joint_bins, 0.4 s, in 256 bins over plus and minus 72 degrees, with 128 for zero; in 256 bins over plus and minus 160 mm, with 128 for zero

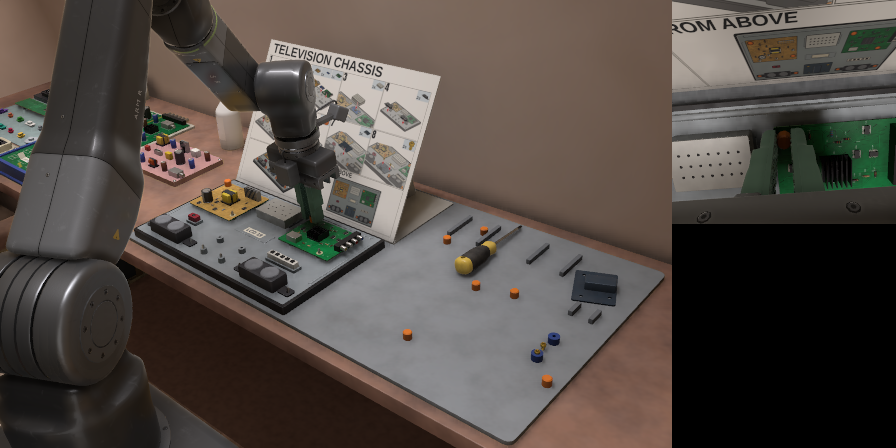R joints -27 49 85 -4 41 30, 576 174 749, 11 0 -99, 0 -100 0, 11. Torso joints 351. Base. Camera -167 -620 1355, 61 61 -50, 68 -73 -7

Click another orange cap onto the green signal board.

128 127 128 128 129 128 0 127 128 128 128
